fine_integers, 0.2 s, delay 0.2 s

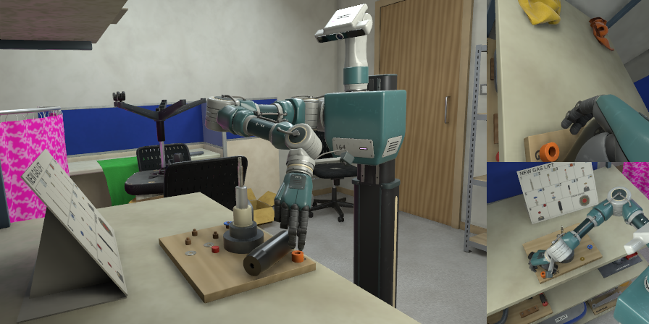R 514 114 72, 5 -8 -100, 87 50 0, 51, tips 15 14 124, 24 80 126, 6 80 125, -10 40 66, -22 39 60. Camera 1146 587 384, -70 -70 -17, -70 71 -5
51428,11351,7195,15282,26481,-737,5105,1478,1357,12428,2384,7959,12565,646,7964,12513,-1022,4033,6578,-2169,3902,5984

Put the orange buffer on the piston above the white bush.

51583,11320,4004,15282,26489,-748,3599,1486,2106,12431,2384,7156,12567,644,7091,12511,-1025,4023,6574,-2093,3867,5979
